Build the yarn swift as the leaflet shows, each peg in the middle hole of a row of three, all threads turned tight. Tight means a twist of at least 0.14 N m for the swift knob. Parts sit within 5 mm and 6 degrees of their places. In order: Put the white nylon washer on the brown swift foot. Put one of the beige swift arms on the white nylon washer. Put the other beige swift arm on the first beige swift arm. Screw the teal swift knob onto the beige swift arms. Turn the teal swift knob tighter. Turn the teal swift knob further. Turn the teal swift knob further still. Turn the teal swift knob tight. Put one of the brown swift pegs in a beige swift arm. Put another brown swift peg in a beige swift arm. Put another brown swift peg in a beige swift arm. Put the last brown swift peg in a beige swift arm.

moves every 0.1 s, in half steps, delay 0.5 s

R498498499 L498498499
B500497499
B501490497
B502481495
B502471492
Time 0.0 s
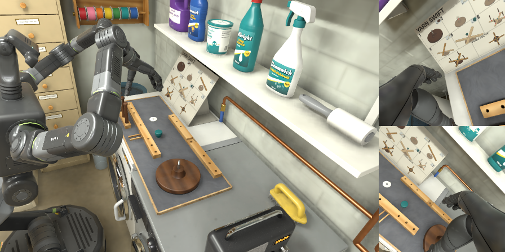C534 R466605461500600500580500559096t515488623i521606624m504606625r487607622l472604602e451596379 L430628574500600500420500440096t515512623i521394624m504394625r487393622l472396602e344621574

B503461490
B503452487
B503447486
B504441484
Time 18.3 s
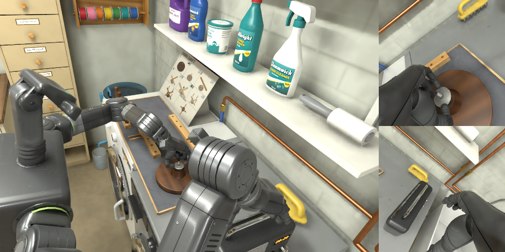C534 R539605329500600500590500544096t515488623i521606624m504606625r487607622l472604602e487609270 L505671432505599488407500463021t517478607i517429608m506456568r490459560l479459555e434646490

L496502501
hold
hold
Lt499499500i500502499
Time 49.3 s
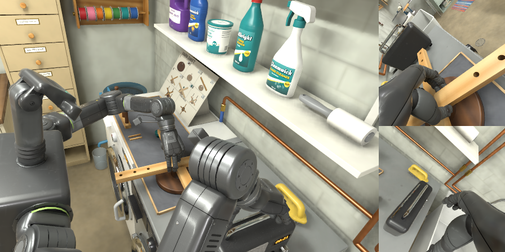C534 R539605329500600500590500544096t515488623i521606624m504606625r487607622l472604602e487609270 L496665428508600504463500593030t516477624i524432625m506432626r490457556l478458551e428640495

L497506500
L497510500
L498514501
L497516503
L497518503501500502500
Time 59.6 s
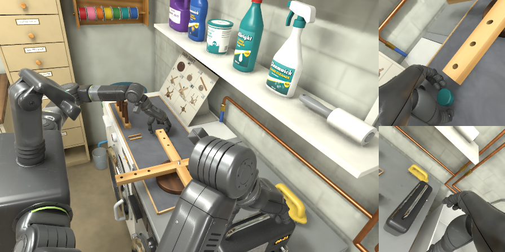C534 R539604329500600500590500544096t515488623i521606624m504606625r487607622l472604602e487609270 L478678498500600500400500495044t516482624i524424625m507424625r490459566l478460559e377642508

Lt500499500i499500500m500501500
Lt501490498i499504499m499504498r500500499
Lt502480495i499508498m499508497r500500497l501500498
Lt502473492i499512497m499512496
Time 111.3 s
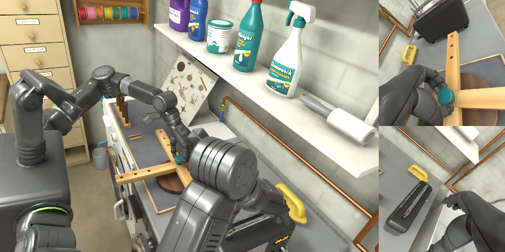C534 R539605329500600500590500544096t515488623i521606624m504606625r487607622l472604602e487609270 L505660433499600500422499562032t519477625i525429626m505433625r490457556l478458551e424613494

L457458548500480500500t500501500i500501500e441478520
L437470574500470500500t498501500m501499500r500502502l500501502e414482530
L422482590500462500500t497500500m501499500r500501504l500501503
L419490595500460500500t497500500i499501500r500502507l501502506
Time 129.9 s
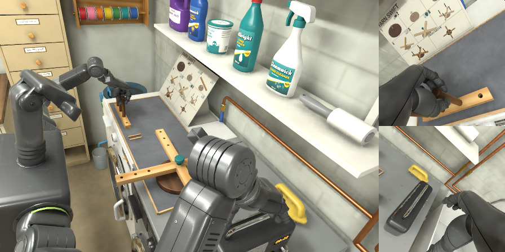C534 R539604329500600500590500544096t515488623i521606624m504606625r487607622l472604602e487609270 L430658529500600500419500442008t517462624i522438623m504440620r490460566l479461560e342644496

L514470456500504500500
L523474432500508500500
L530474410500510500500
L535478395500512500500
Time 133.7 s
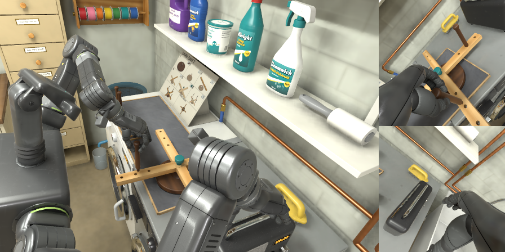C534 R539604329500600500590500544096t515488623i521606624m504606625r487607622l472604602e487609270 L467637416499600500402499481008t516462624i522438623m504440621r490460566l479461560e407581482

L489504499
L489504499
L489504499
L492504499
L494506500
L496508501
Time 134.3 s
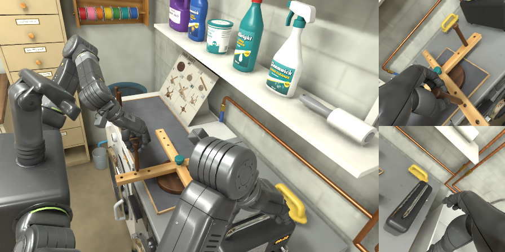C534 R539604329500600500590500544096t515488623i521606624m504606625r487607622l472604602e487609270 L466637416499600500402499481008t516462624i522438623m504440621r490460566l479461560e407581482

L496512501
L497512500
L498510501
L498510501
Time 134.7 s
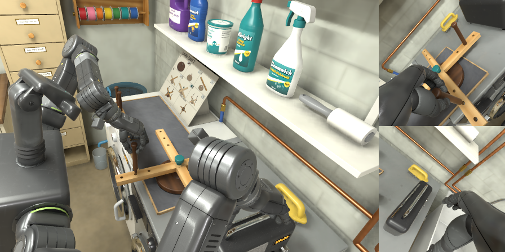C534 R539604329500600500590500544096t515488623i521606624m504606625r487607622l472604602e487609270 L465638415499600500402499481008t516462624i522438623m504440621r490460566l479461560e406581482

L498510501
L497510500
L496510501
L497510503
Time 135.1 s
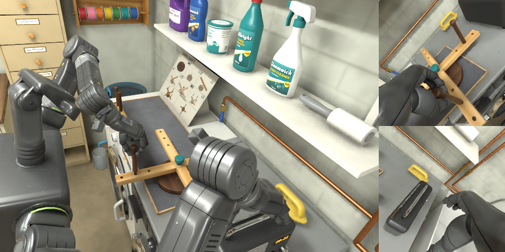C534 R539604329500600500590500544096t515488623i521606624m504606625r487607622l472604602e487609270 L465641415499600500402499481008t516462624i522438623m504440621r490460566l479461560e407582482

L498510501
L498508501
L497506500
hold
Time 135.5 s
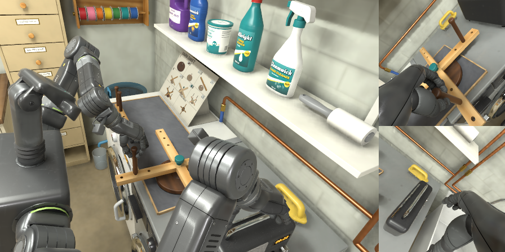C534 R539604329500600500590500544096t515488623i521606624m504606625r487607622l472604602e487609270 L465643415499600500402499481008t516462624i522438623m504440621r490460566l479461560e408582482

hold
hold
Lt500495498i500502499m500502499
L497496503t500499500i500501500m500501500
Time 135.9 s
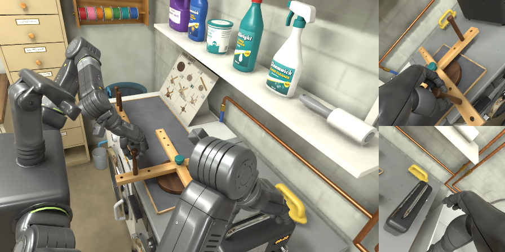C534 R539604329500600500590500544096t515488623i521606624m504606625r487607622l472604602e487609270 L465645415499600500402499481008t516462624i522438623m504440621r490460566l479461560e409583483

L497494503t500501500i500499500m500499500
L498492501t500502500i500498500m500498500
L498492501t500502500i500497500m500497500
L498490501t500503500i500497500m500497500
L497482500t499512500i500490501m500489502e489492496
L497472500t499514500i501490502m501489503e486490496
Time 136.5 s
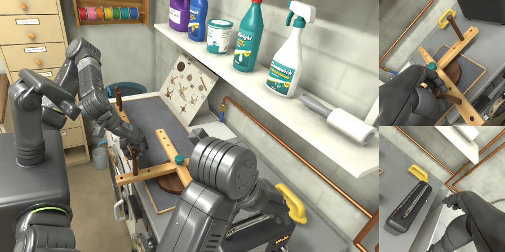C534 R539604329500600500590500544096t515488623i521606624m504606625r487607622l472604602e487609270 L465645415499600500402499481011t516464625i522437623m504439621r490460566l479461560e409583483

L498462501m502492503e485490495
L497458505i501498501
L492462521500498500500i500501500m501501501
L483472541500496500500i500502500
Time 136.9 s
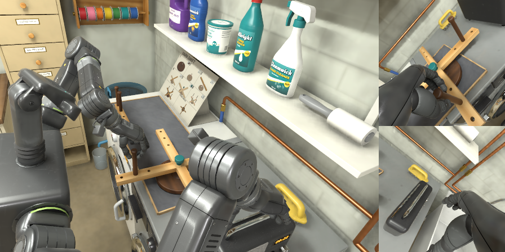C534 R539605329500600500590500544096t515488623i521606624m504606625r487607622l472604602e487609270 L465643415499600500402499481020t516468625i522432624m504434622r490460566l479461560e408582482

L474486571500494500500
L466496594500492500500
L462504608500490500500e414560560
L460508612500488500500e409568554
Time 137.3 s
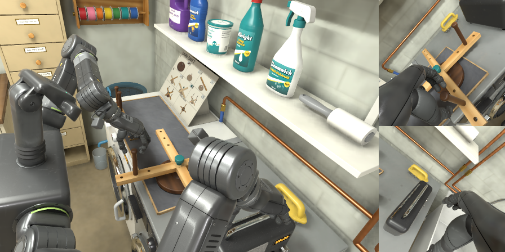C534 R539605329500600500590500544096t515488623i521606624m504606625r487607622l472604602e487609270 L464636416499600500402499481038t515479625i523426625m506426625r490460566l479461560e404581483

L460508612502488499500e409574545
L462508611502488499500e419588542
L463508610500490500500e424594535
L463508612501490502500
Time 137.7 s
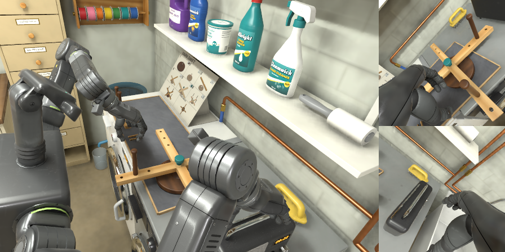C534 R539604329500600500590500544096t515488623i521606624m504606625r487607622l472604602e487609270 L458635435499600500403499475037t515479625i523427625m506427625r490460566l479461560e391590493

L462508611501488502500
L462506611503488500500
L462508611502488499500
L462508608502490499500
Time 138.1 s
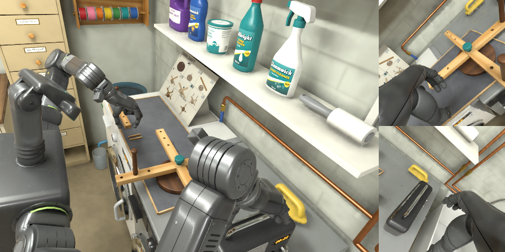C534 R539604329500600500590500544096t515488623i521606624m504606625r487607622l472604602e487609270 L452637454500600500405500468037t515479625i523427625m506427625r490460566l479461560e375607502

L462508608500490500500
L463508610500488500500
L463508610501488502500
L462508611503488500500
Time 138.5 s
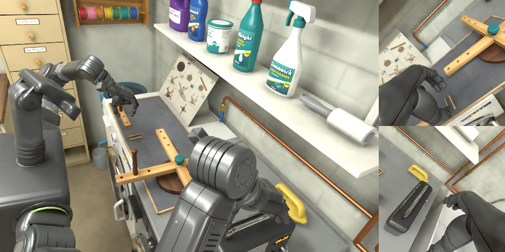C534 R539604329500600500590500544096t515488623i521606624m504606625r487607622l472604602e487609270 L444639479500600500408500460037t515479625i523427625m506427625r490460566l479461560e360623503

L463508610503490500500
L463506610502488499500
L463506610500488500500
L465508608500488500500
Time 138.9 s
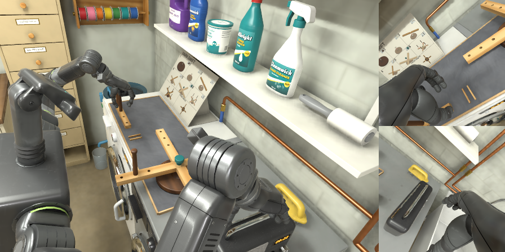C534 R539604329500600500590500544096t515488623i521606624m504606625r487607622l472604602e487609270 L438640497500600500411500455037t515479625i523427625m506427625r490460566l479461560e351633501

L465516605502490499500e493514495
L467524601503490500500e493514495
L472538583503492500500e492516494
L481548560501494502500e489516491
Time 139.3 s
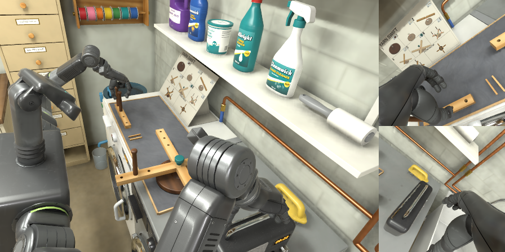C534 R539604329500600500590500544096t515488623i521606624m504606625r487607622l472604602e487609270 L430642522500600499415499447037t515479625i523427625m506427625r490460566l479461560e346638499

L488550529
L495540510502498499500
L502534499
L500530497
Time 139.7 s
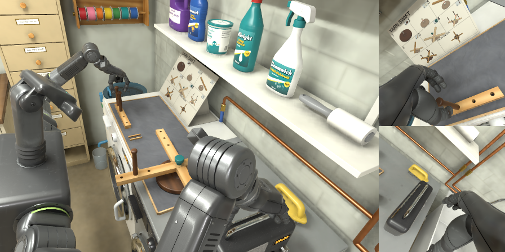C534 R539604329500600500590500544096t515488623i521606624m504606625r487607622l472604602e487610270 L424648540500600500418500442037t515479625i523427625m506427625r490460566l479461560e345640498

L500520497
hold
hold
hold
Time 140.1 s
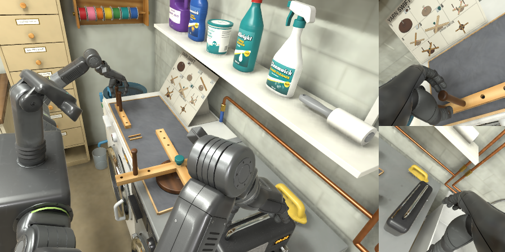C534 R538604329500600500590500544096t515488623i521606624m504606625r487607622l472604602e487610270 L423656543500600500419500441037t515479625i523427625m506427625r490460566l479461560e342643497

hold
hold
L503496497
hold
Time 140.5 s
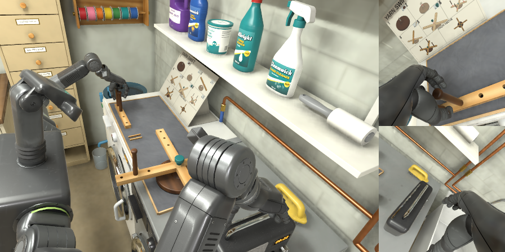C534 R539604329500600500590500544096t515488623i521606624m504606625r487607622l472604602e487610270 L423658543500600500419500441037t515479625i523427625m506427625r490460566l479461560e341644496

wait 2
Lt501492500i498502501m498503501
Lt500493500i499502500m499504499
Lt500493500i500505499m499505498
Lt500493499i501506499m499505498
Lt500493499i500505499m499505498
Lt501493500i500505499m500505498
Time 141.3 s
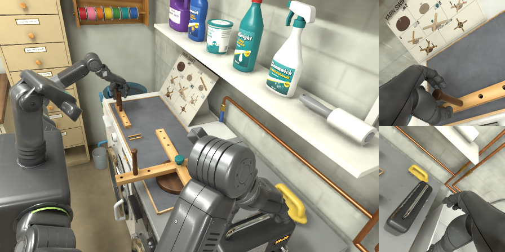C534 R539604329500600500590500544096t515488623i521606624m504606625r487607622l472604602e487610270 L423658543500600500419500441035t515478625i523427626m506428625r490460566l479461560e342644496

Lt501494500i499505499m500505498
Lt501494500i499505499m500505498
Lt501493499i499505499m500505498
Lt501491498i500505499m500505498
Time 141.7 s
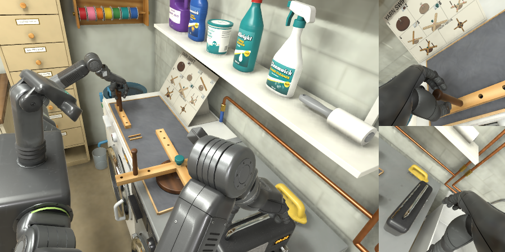C534 R539604329500600500590500544096t515488623i521606624m504606625r487607622l472604602e487610270 L423658543500600500419500441018t516467624i523434624m504435623r490460566l479461560e342644496

Lt500490497i500505498
Lt499490497
Lt498490497
L499492498
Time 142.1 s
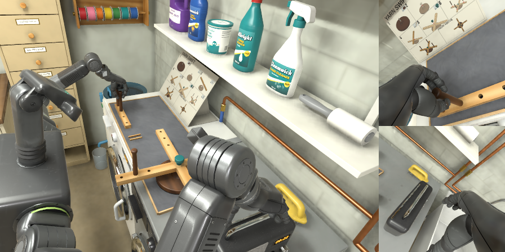C534 R539604329500600500590500544096t515488623i521606624m504606625r487607622l472604602e487610270 L423658543500600500419500441009t517463625i522438624m504440621r490460566l479461560e342644496

L500478497t499490497
L508468493
L519468486500502500500
L537472473500504500500
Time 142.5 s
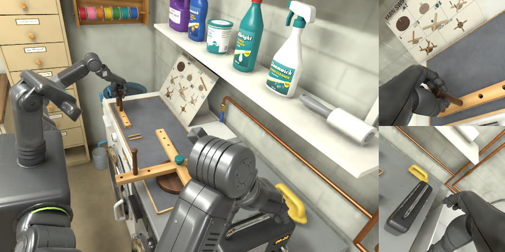C534 R539604329500600500590500544096t515488623i521606624m504606625r487607622l472604602e487610270 L423658543500600500419500441008t516462625i522438624m504441621r490460566l479461560e342644496

L555474457500506500500
L575478442500506500500
L588482433500508500500
L594484428500508500500e550456523
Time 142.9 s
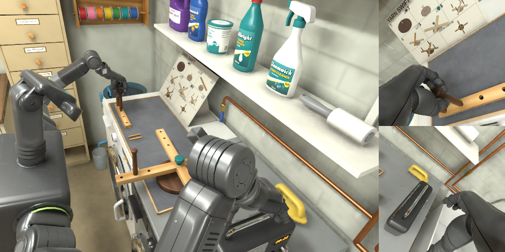C534 R538604329500600500590500544096t515488623i521606624m504606625r487607622l472604602e487610270 L425654541500600500419500442008t516462625i523438623m504440621r490460566l479461560e343642497

L595484427500508500500e557450519
L593484427500508500500e560448517
L595486427500508500500e567446516
L595484427500508500500e574442512
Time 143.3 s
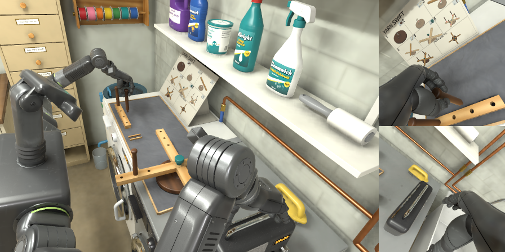C534 R539604329500600500590500544096t515488623i521606624m504606625r487607622l472604602e487610270 L438650532500600500416500445008t516462625i523438623m504440621r490460566l479461560e350636501

L595484427500508500500
L593484427499510498500
L593484427499510498500
L591484428499508498500
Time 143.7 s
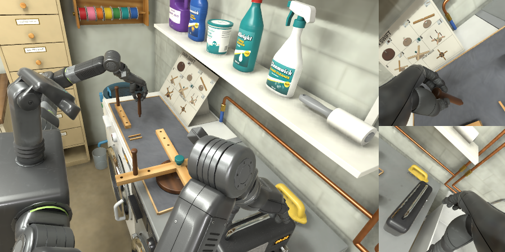C534 R539604329500600500590500544096t515488623i521606624m504606625r487607622l472604602e487609270 L456647517500600500414500450008t516462625i523438623m504440621r490460566l479461560e362626504

L594484428502508499500e594452486
L594484428502508499500e595454481
L593484427500508500500e595458475
L591484428499508498500e594466471
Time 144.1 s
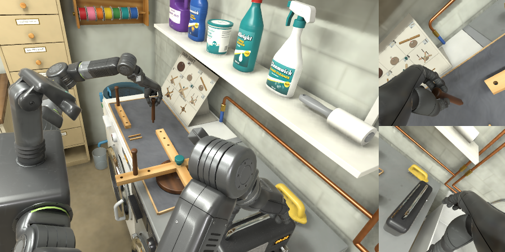C534 R539604329500600500590500544096t515488623i521606624m504606625r487607622l472604602e487609270 L477644502499600500410499456008t516462625i523438623m504440621r490460566l479461560e378616505

L591486428499510498500e597474465
L592484429500508497500e595476459
L591484428502508499500e598478451
L591484428502508499500e596482445
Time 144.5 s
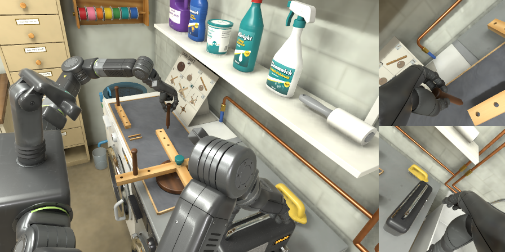C534 R539604329500600500590500544096t515488623i521606624m504606625r487607622l472604602e487609270 L493642489499600500408499460008t516462625i523438623m504440621r490460566l479461560e396608502

L591486428500510500500e593488439
L592484429499508498500
L592484429499508498500
L587486432500508497500
